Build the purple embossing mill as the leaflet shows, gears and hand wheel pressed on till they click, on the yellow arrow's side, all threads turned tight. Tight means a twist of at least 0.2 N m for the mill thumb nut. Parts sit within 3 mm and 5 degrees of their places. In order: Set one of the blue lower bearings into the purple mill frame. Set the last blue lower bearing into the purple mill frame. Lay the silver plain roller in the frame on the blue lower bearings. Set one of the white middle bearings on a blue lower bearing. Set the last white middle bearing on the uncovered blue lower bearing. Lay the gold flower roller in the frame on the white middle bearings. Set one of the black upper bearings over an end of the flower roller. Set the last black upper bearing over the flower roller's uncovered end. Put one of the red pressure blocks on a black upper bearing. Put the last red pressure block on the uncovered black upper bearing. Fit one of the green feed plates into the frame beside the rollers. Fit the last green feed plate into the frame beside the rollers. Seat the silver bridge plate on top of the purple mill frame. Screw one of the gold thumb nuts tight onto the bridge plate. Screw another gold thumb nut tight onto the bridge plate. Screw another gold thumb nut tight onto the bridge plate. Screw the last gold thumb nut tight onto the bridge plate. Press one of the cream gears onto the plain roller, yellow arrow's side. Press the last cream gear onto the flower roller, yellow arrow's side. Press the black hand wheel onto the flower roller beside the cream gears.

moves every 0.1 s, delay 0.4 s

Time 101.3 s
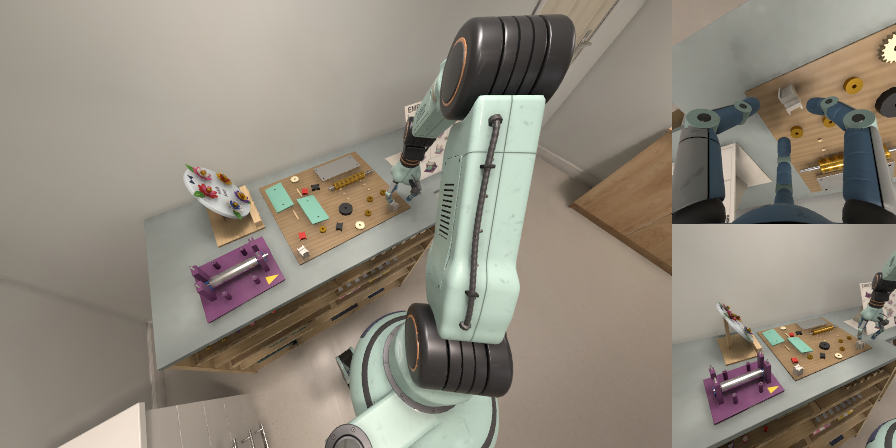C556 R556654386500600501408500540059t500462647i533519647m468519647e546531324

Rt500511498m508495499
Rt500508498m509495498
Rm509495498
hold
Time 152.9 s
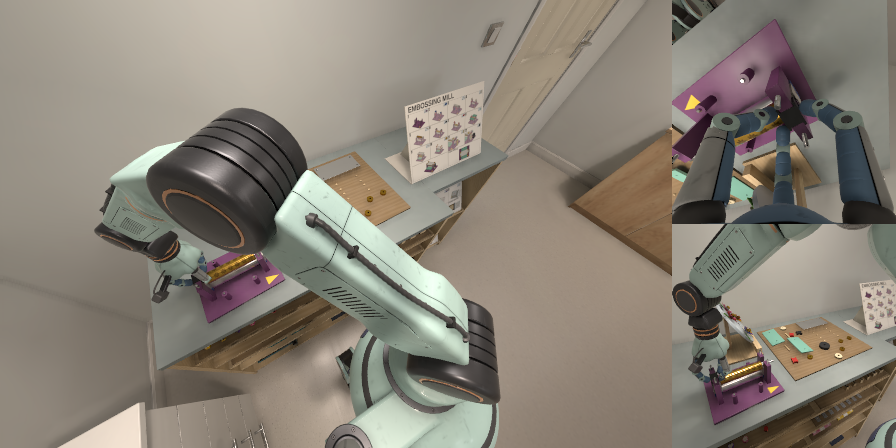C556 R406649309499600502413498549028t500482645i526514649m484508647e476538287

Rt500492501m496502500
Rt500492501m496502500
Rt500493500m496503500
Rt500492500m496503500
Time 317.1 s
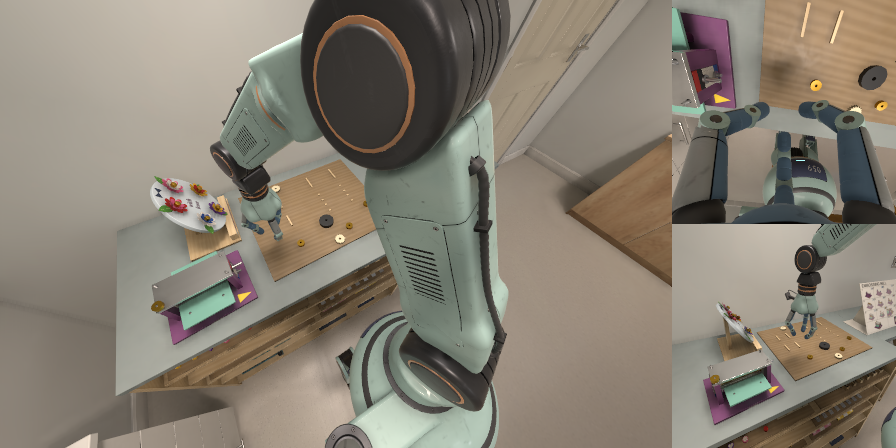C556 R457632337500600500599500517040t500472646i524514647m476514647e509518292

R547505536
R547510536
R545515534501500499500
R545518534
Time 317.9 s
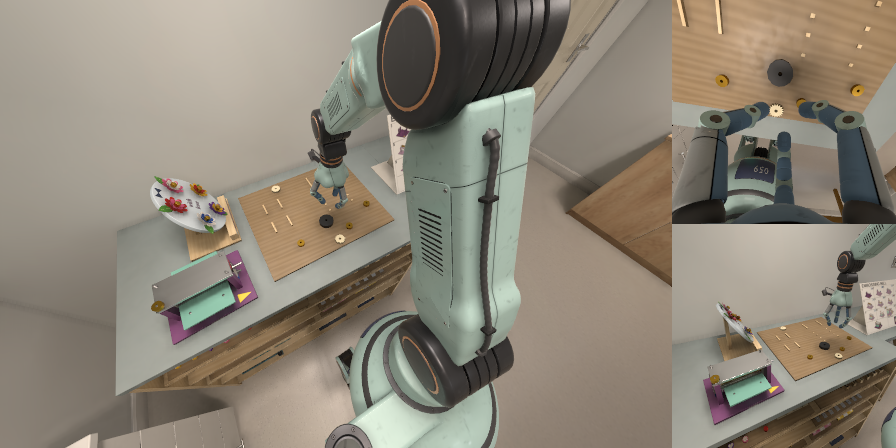C556 R499637368500600499598501517040t500472646i524514647m476514647e523519304

R536521527
R527523521
R514523511
R504521504
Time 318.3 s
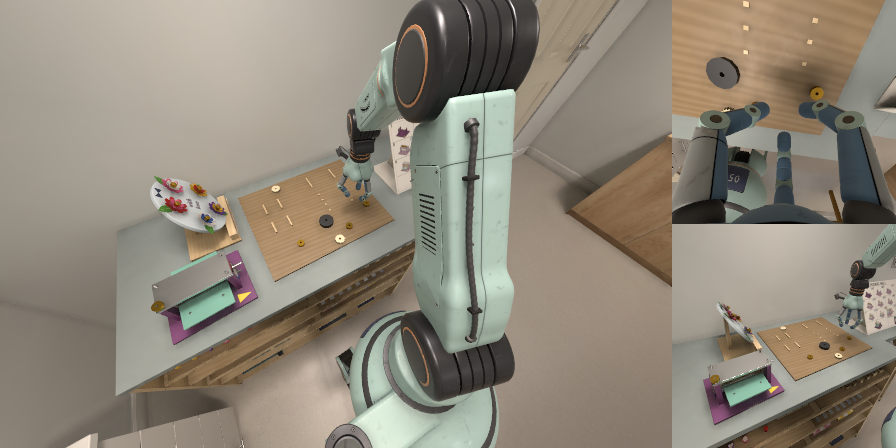C556 R519646382500600499598501517040t500472646i524514647m476514647e529525316

R500512500
hold
hold
R499500500
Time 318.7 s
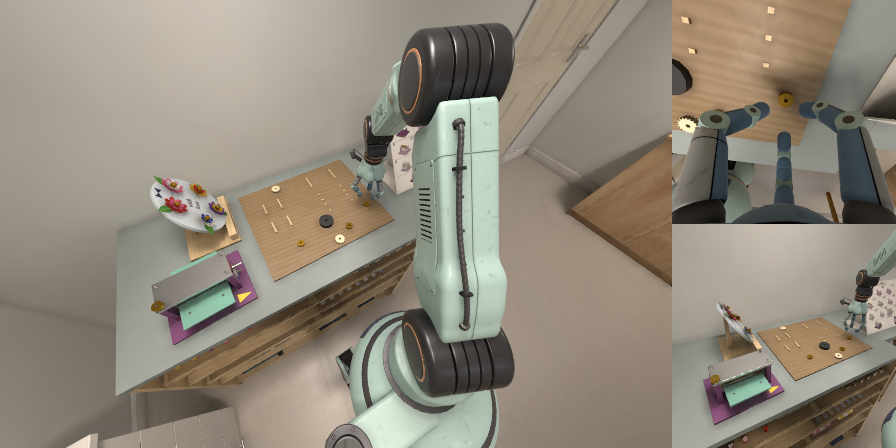C556 R529654390500600499598500517040t500472646i524514647m476514647e533533325

hold
hold
hold
R501509500
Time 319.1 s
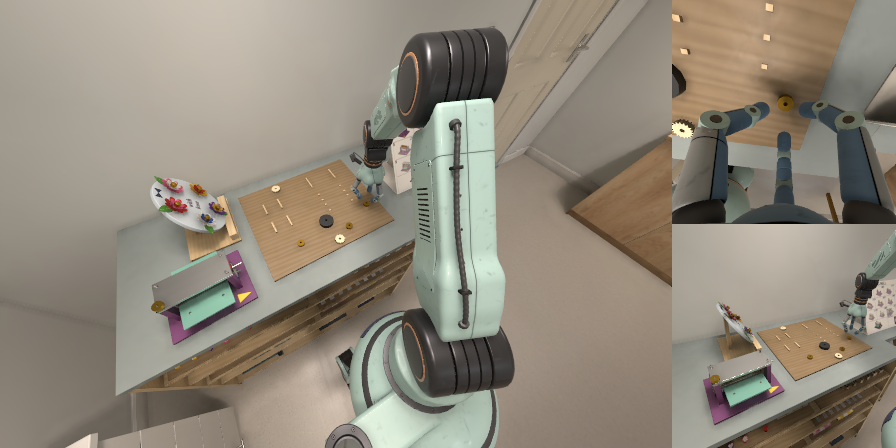C556 R529657390500600500598500517040t500472646i524514647m476514647e533534327

R502518500
R501519500500499500500
R501518500
R500516500
R500513500
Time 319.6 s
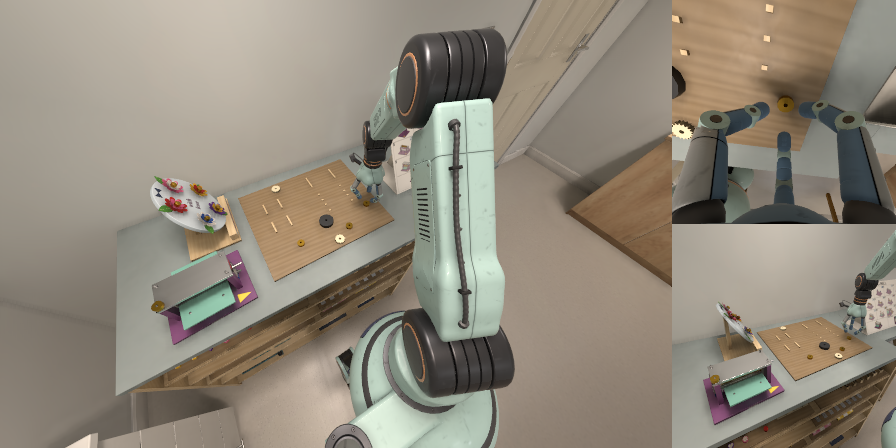C556 R529659390500600500598500517040t500472646i524514647m476514647e533535328

R500507500
hold
hold
Rt500505500i495497500m505497500
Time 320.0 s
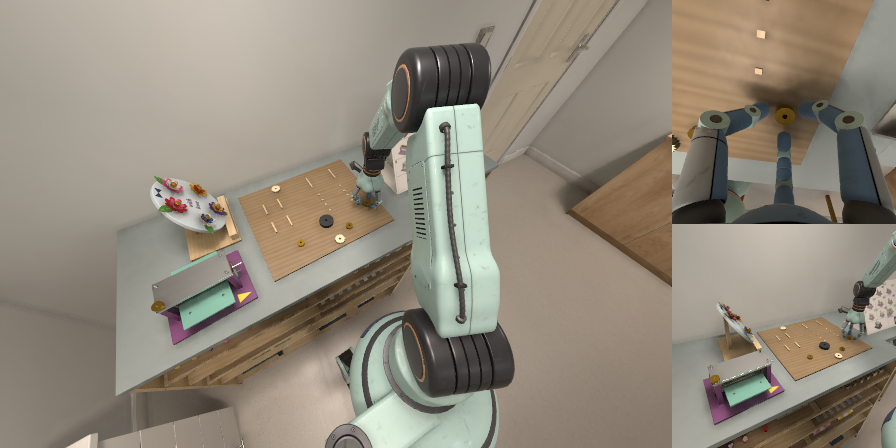C556 R529667390500600500598500518040t500472646i524514647m476514647e533539331

hold
Rt500505500i495497500m505497500
Rt500505500i495497500m505497500
Rt500505500i495497500m505497500
Rt500505500i495497500m505497500
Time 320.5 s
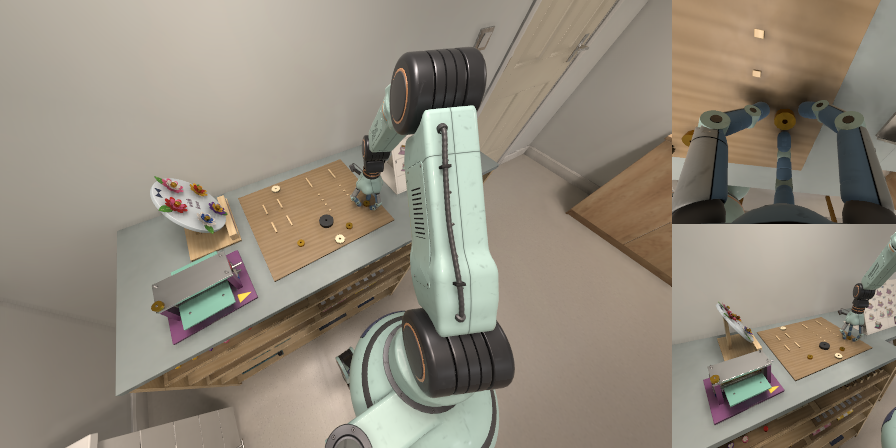C556 R529669390500600500598500518038t500473646i523514647m477514647e533540332

Rt500505500i497498499m503498499
R500501500t500503498i495497497m505497497
Rt500508496i488493493m512493493
Rt500512493i482490489m518490489
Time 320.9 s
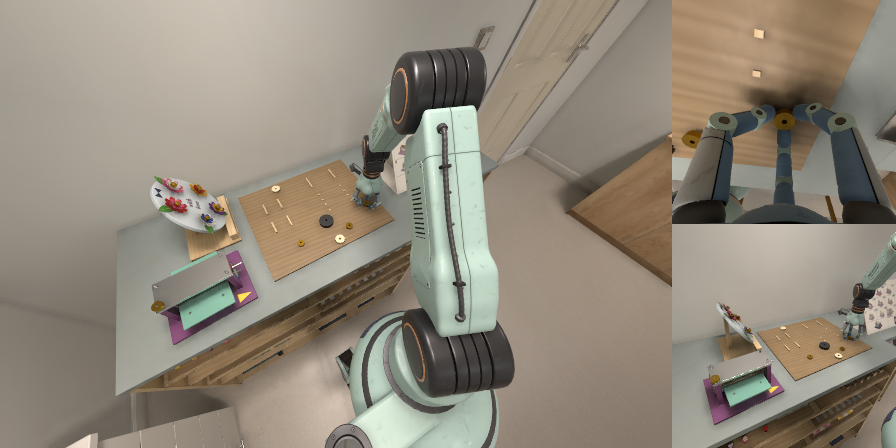C556 R529669390500600500598500518024t500480646i517510647m483510647e533540332

Rt500513494i482490490m518490490
Rt500513494
Rm518490490
hold
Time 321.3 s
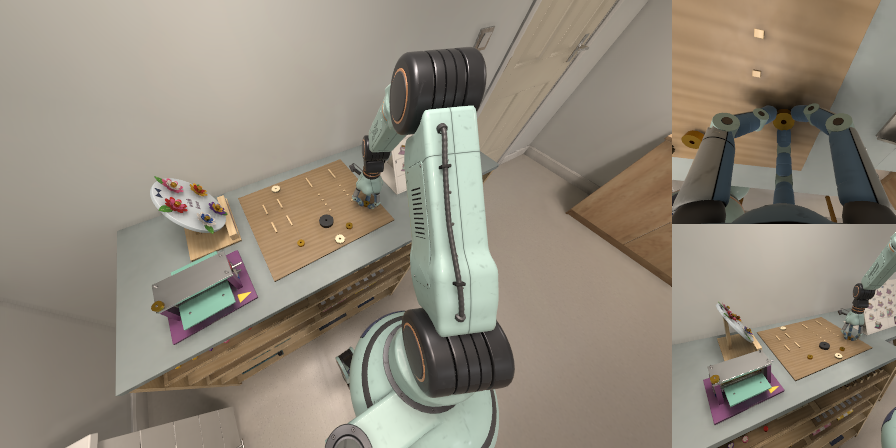C556 R529669390500600500598500518020t500482646i516509646m484509646e533540332

hold
R500494500
R500488500
R500482499
R500479500
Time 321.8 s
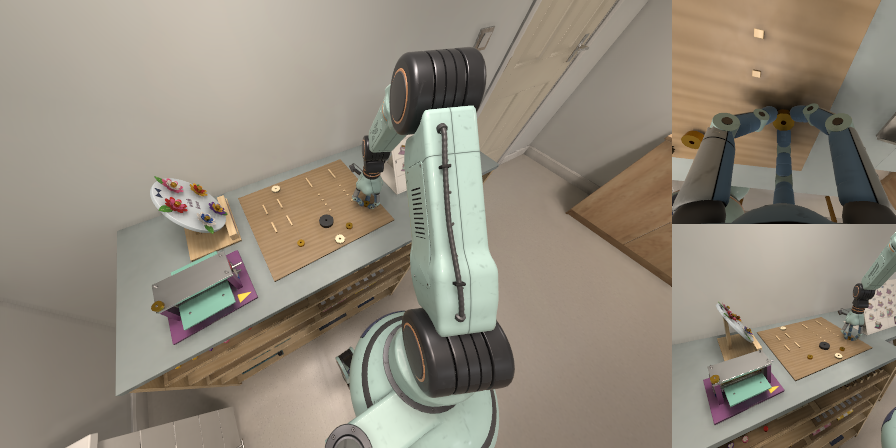C556 R529669390500600500598500518019t500483646i515508646m484509646e533540332

R500481500
R500484500
R500491500
Rt500513494i483492491
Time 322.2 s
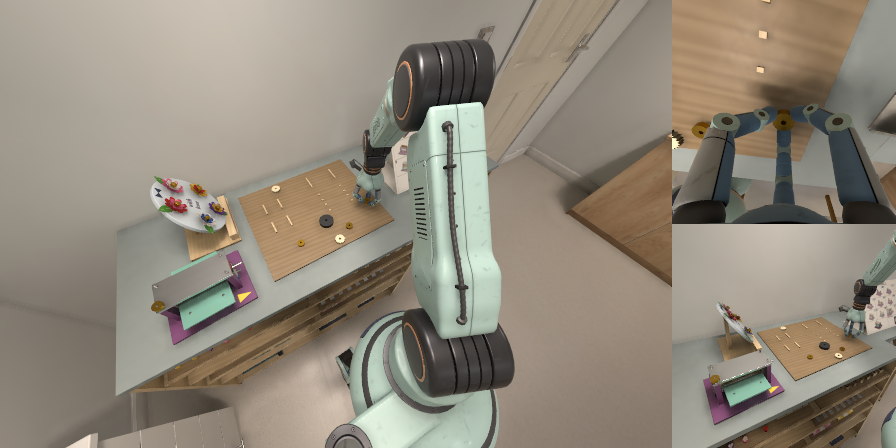C556 R529663390500600500598500518019t500483646i515508646m484509646e533538330

hold
hold
R494496497500494500500
R488491493500487500500
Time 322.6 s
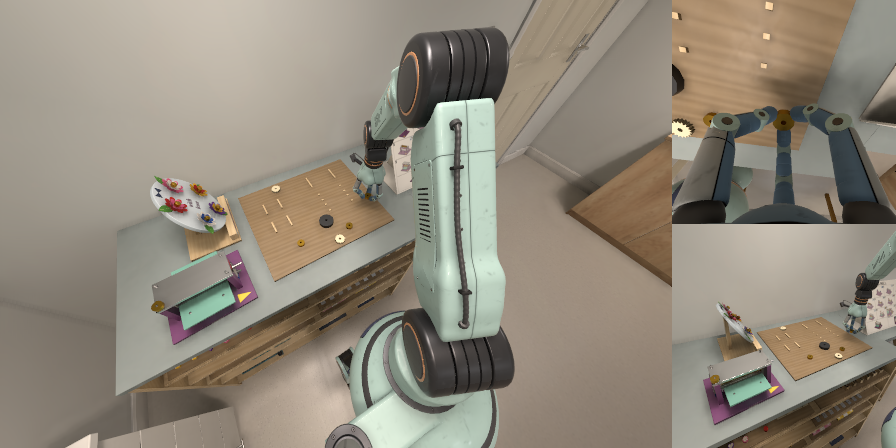C556 R529657390500600500598500518019t500483646i515508646m484509646e533534327

R480487488500479499500
R475485484500473500500
R471485482500469500500
R470484481500468500500
R470483481500468500500
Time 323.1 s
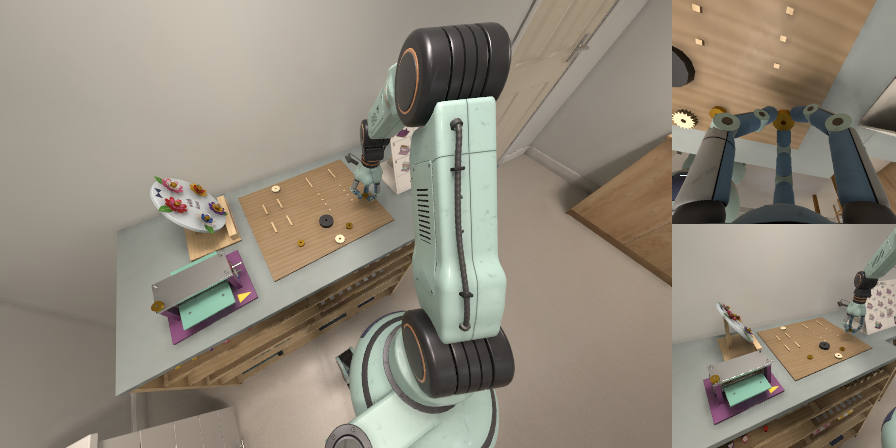C556 R525655388500600500595500531019t500483646i515508646m484509646e532533325

R470484482499467500500
R470484482499467500500
R470484481499467500500
R470484481500467500500
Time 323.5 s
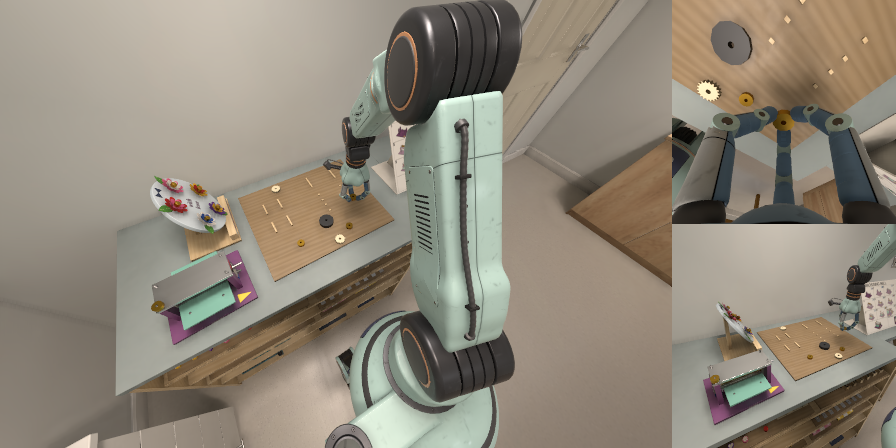C556 R513648380501600501570499571019t500483646i515508646m484509646e527527317

R470484481500467501500
R470486482499468501500
R470489482499468500500
R470491482499468500500i483493492
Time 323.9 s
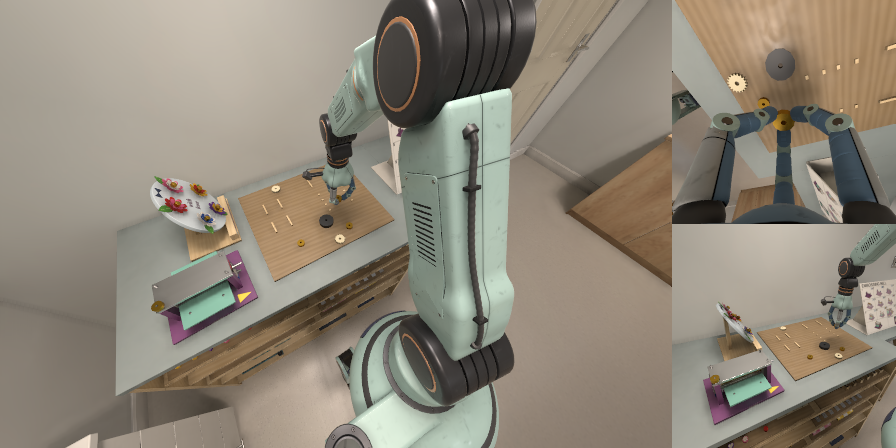C556 R501642373501600501532499595019t500483646i515508646m484509646e523522310

R470492482500468500500
R470494481500467500500
R470496481499467500500
R470498482499468500500
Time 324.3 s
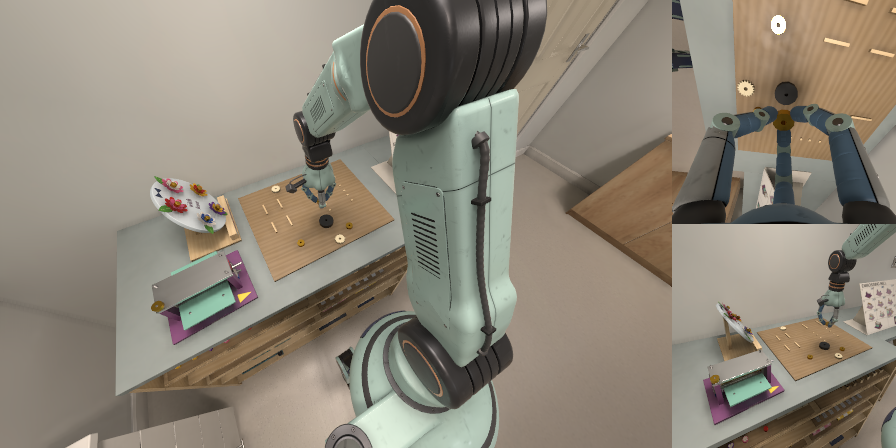C556 R486635364500600501476499597019t500483646i515508646m484509646e520519303

R469500482500467501500
R470500482500467501500
R471500482499468500500
R470500481499468500500
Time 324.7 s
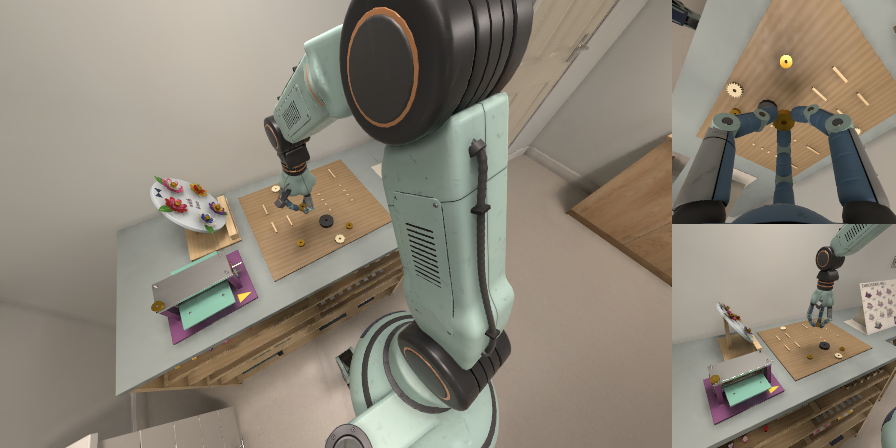C556 R474633356500600500437500577019t500483646i515509646m484509646e516519299

R470500482500468500500
R470500482500467501500
R470500482500467501500
R470500481500468500500
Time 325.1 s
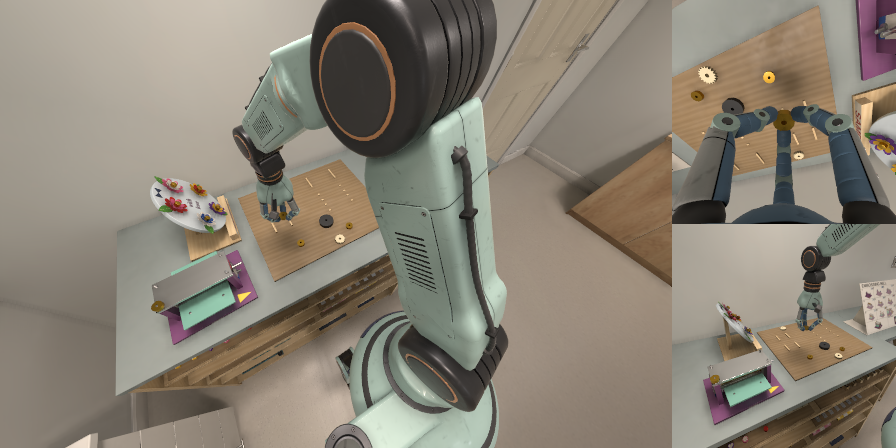C556 R459633347500600500405500531019t500483646i515509646m484509646e510520297

R470500481500467500500
R470500482499467500500i483491491
R470500482499467500500
R470500481500467501500
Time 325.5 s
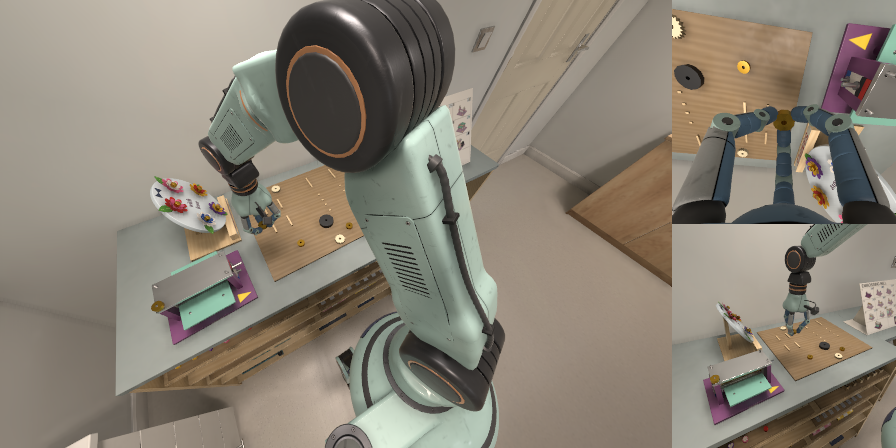C556 R445633339500600500402500481019t500483646i515509646m484509646e504522295

R470500481500467501500
R470500482500468500500
R469500482500468500500
R470500481500467501500
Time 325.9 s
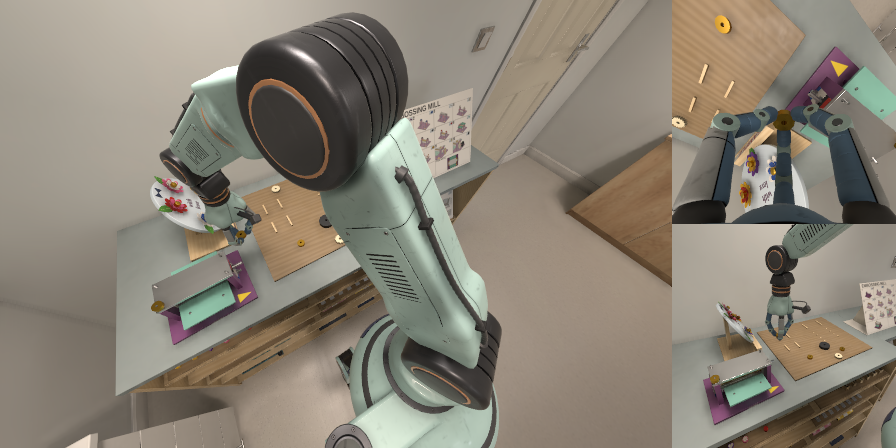C556 R432633331501600499424500436019t500483646i515509646m484509646e497525294

R470500481500467501500
R470500481499467500500
R470500482499467500500
R470500482500468501500
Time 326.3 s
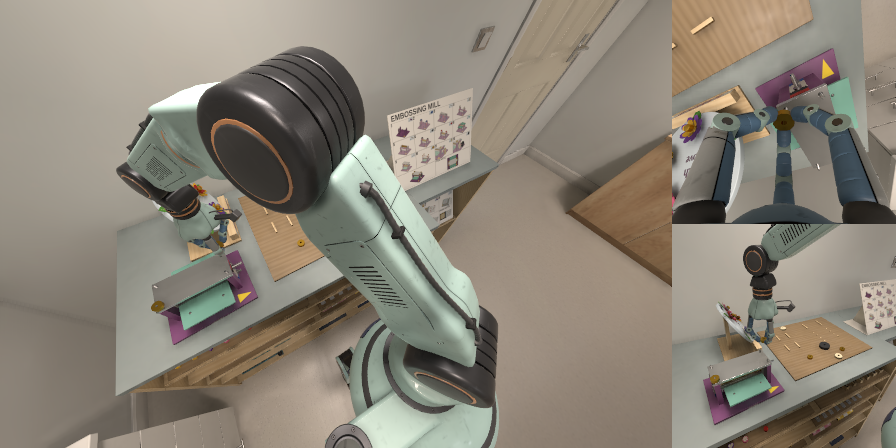C556 R418633323501600499464500407019t500483646i515509646m484509646e489529291

R471500482500468501500
R470500481500467501500
R469500481500467500500
R470500482500468500500m519491490
